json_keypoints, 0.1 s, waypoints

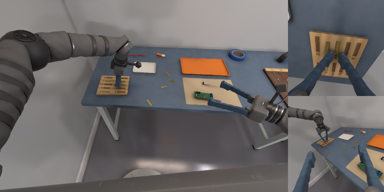R 393 -332 187, 69 70 -18, 69 -71 -14, 124. L 624 103 29, 4 23 -97, -99 15 0, 14. Camera 93 -6 617, 58 -5 -81, -8 -100 0
{"right": {"points": [310.6, -415.8, 209.2, 344.0, -280.4, 197.0, 442.9, -383.2, 177.4]}, "left": {"points": [619.6, 75.7, 145.7, 607.2, 105.8, 28.9, 641.1, 100.7, 29.0]}}

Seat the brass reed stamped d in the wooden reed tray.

{"left": {"points": [619.8, 74.9, 158.4, 611.9, 100.4, 41.0, 632.1, 99.0, 41.1]}}
